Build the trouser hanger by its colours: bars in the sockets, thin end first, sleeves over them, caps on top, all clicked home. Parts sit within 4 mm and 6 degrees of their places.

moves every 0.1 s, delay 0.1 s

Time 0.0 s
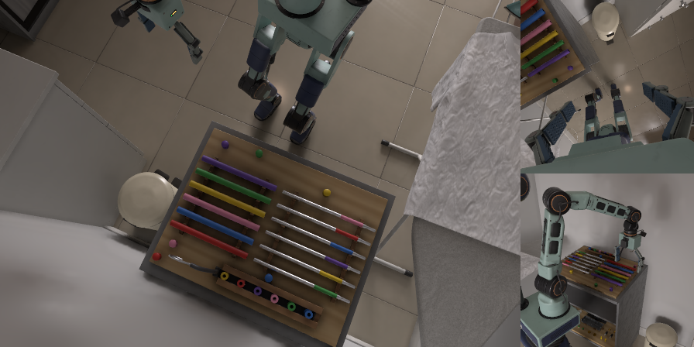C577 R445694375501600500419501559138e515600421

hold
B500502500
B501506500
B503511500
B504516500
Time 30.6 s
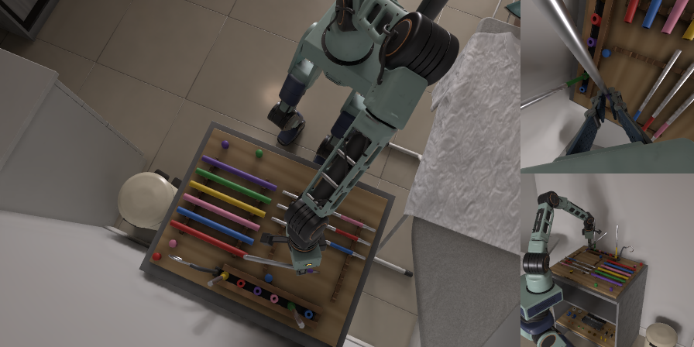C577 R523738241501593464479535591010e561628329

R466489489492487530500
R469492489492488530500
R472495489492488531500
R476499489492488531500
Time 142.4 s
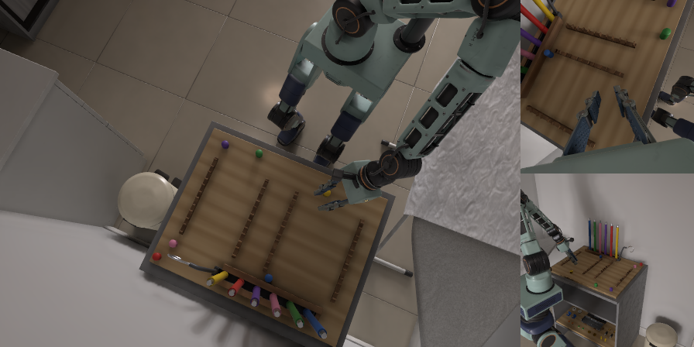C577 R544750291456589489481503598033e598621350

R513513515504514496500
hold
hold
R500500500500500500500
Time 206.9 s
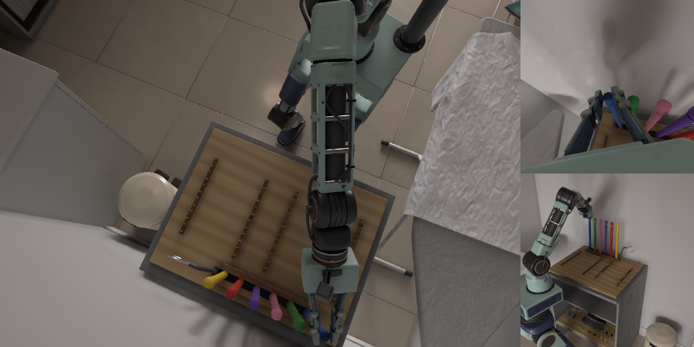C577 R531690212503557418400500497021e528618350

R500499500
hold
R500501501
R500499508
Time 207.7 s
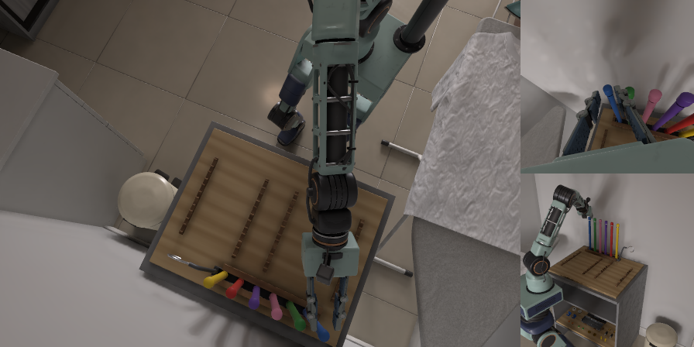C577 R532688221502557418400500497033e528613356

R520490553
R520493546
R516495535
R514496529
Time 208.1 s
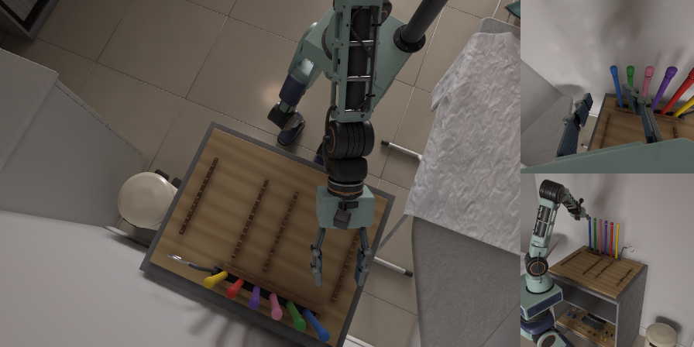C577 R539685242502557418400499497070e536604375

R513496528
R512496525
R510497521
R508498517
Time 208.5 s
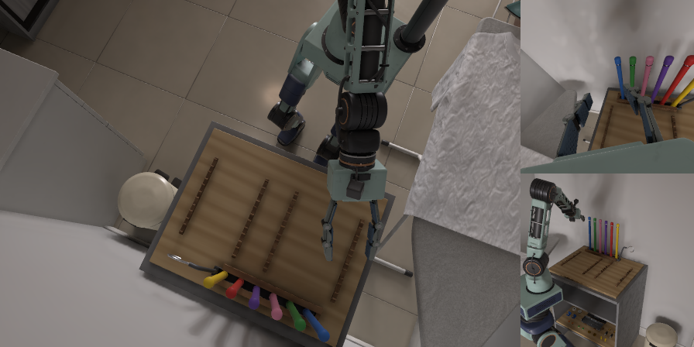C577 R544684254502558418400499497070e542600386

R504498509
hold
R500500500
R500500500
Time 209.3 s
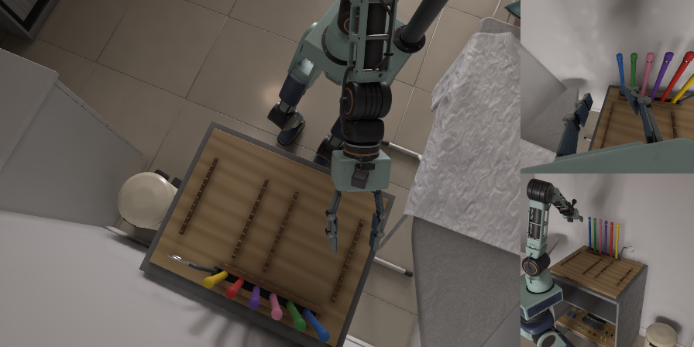C577 R546683257502558419400499497070e543600391

hold
hold
hold
hold
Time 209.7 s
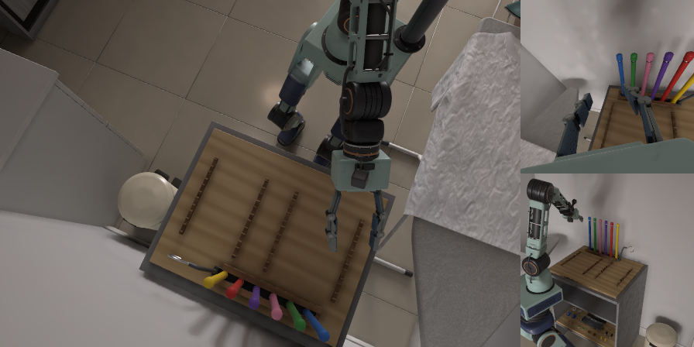C577 R546683257502558419400499497070e543600391

hold
hold
hold
hold
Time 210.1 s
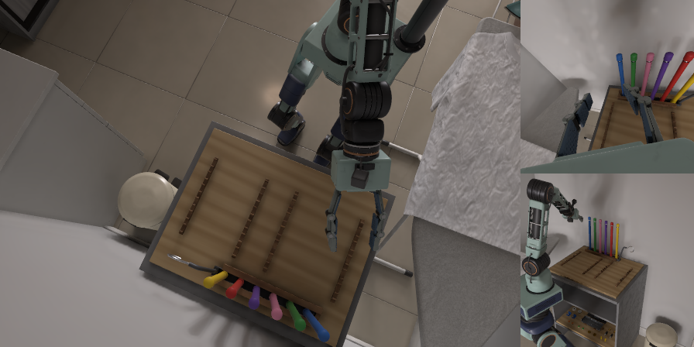C577 R546683257502558419400499497070e543600391

done
